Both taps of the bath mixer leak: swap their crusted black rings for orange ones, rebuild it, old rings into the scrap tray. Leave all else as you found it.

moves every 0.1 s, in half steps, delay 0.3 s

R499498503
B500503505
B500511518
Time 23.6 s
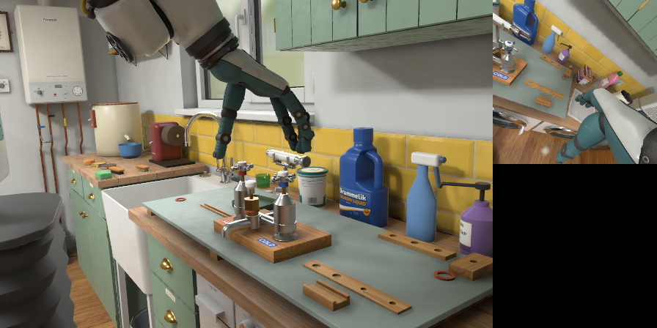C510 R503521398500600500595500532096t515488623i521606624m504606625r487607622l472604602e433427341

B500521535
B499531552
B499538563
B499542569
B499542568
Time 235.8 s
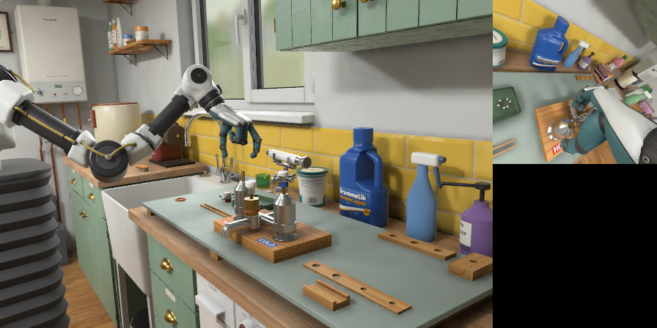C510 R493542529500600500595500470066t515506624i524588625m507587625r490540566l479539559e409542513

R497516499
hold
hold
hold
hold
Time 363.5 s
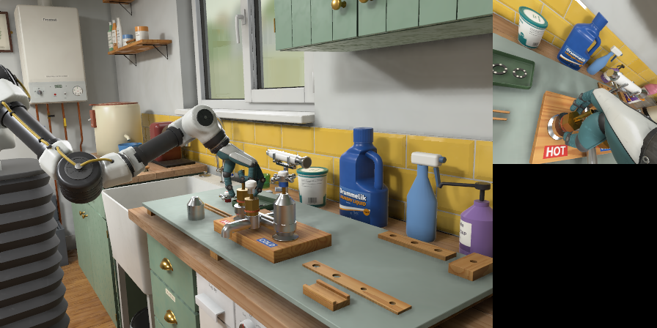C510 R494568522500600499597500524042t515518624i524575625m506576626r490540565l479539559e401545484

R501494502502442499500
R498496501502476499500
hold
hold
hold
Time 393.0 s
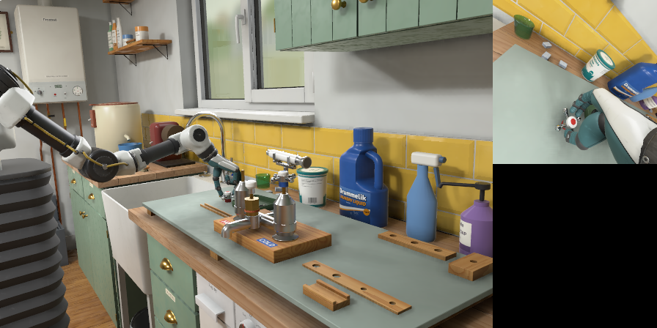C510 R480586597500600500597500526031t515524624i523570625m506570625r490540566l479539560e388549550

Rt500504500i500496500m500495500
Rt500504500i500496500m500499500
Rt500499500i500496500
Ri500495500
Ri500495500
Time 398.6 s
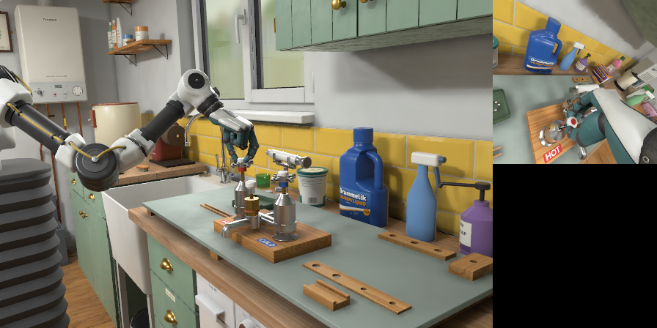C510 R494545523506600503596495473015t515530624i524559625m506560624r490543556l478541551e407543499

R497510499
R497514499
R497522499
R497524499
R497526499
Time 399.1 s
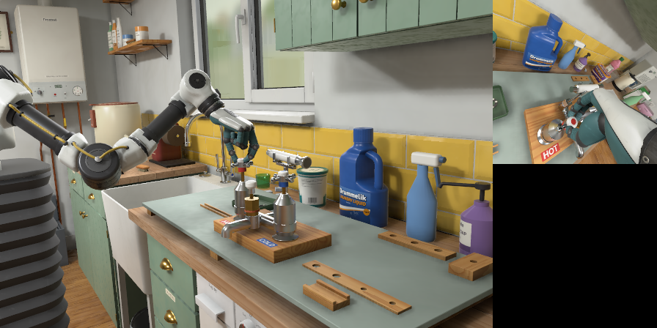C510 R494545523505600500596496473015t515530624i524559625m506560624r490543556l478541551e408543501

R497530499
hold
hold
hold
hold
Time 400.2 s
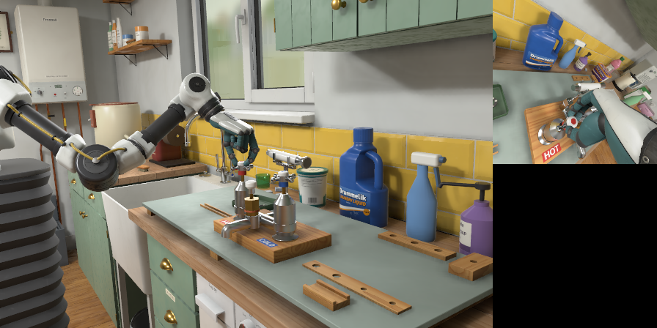C510 R494547523505600500596495473016t515529624i524559625m506561624r490543556l478541551e407543501

R494486502t500489500i499519499m500515501r500499505l500499504
R496474499i500507499m500506500r500499503l501499503
R498456501499498498500i500499500r500501504l501500502
R496442501500492500500i500497501
R485434507500482500500r500501503l500500502
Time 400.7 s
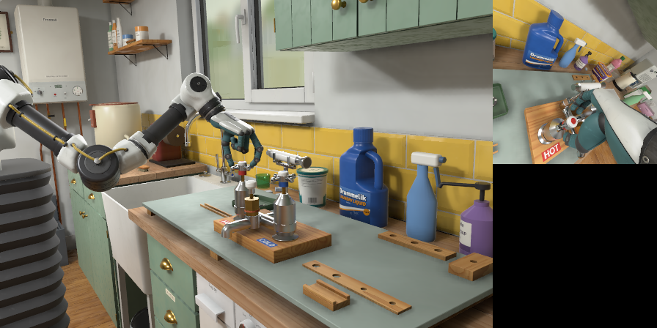C510 R494547522504600500596496473050t515515624i524580625m506580625r490541559l478540554e407543501

R471436509499472503500r500500502l500500502
R461440515499464503500
R454442519499460503500m501500501r500499501l500500502
R450446521499460504500r500499501
R448448521499462504500
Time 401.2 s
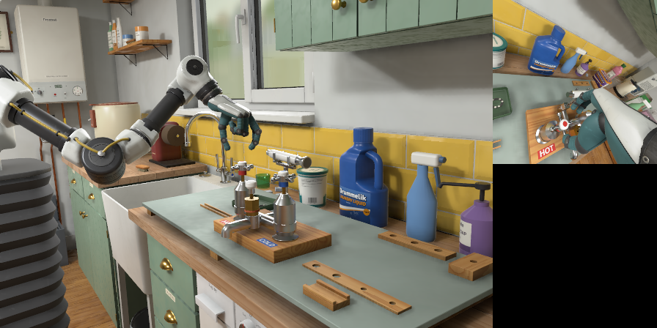C510 R493535523504600500598496483050t515514624i524579625m506579625r490542564l478539557e411539500

R454452521501466504500r500499501
R462458519501472502500l501500500
R473470513501480502500
R482478508501486502500
hold
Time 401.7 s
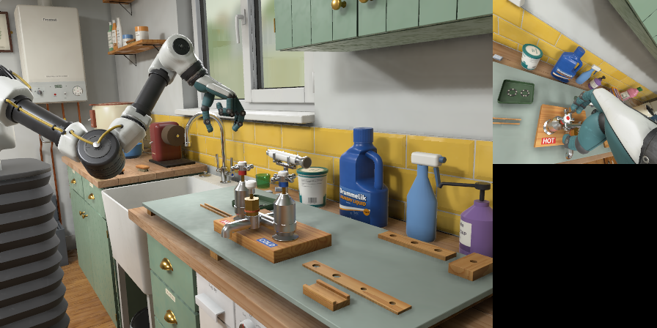C510 R482523528501600500599499514050t515514624i524579626m507579626r490540565l478539559e412533493

hold
hold
hold
R496496501
hold
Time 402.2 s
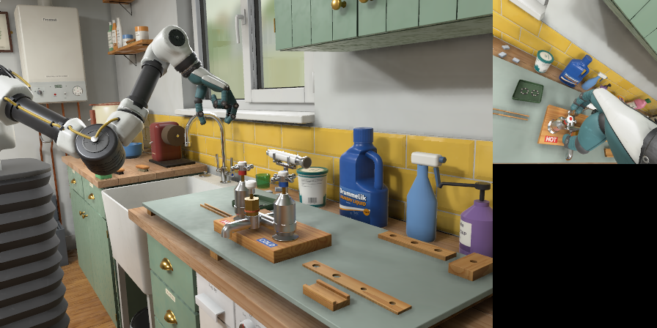C510 R478519530500600500597500525050t515514624i524579626m507579626r490540566l479539559e413531490

hold
hold
hold
hold
hold
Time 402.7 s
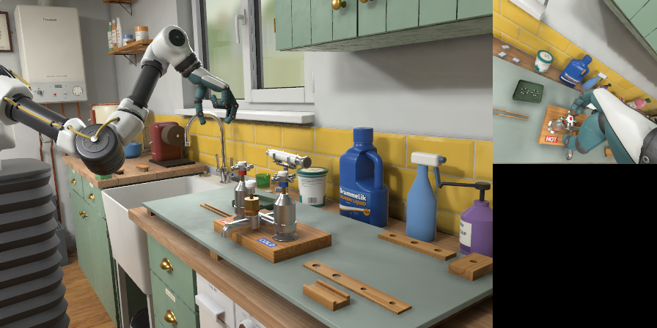C510 R478519530500600500597500525050t515514624i524579626m507579626r490540566l479539559e413531490

hold
hold
hold
hold
hold
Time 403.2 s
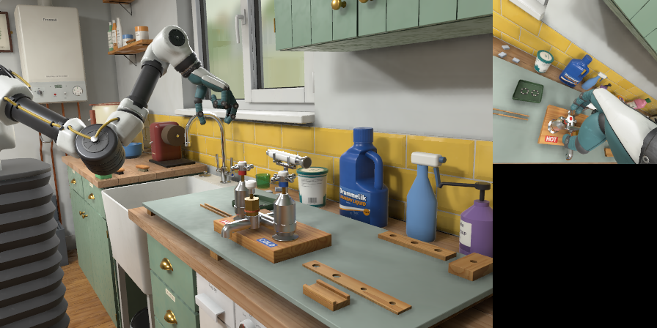C510 R478519530500600500597500525050t515514624i524579626m507579626r490540566l479539559e413531490

done
